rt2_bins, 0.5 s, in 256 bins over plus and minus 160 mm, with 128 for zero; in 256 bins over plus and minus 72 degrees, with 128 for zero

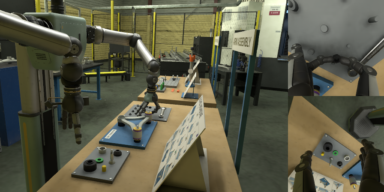R 375 -370 148, -1 0 -100, -71 71 1, 126, tips 0 -75 145, 23 74 147, 0 74 147, -23 74 147. L 480 340 13, -1 0 -100, 82 58 -1, 14, tips 0 18 128, 23 -92 138, 0 -14 130, -23 -91 139. Base. Camera 857 -1073 499, -28 93 -24, 96 29 3

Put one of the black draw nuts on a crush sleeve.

0 128 128 128 128 128 128 0 128 128 128 128 128 128 128 128 128 128 128 128 132 107 186 128 128 155 255 128 128 128 128 128 128 128 128 128 128 128 128 128 128 128
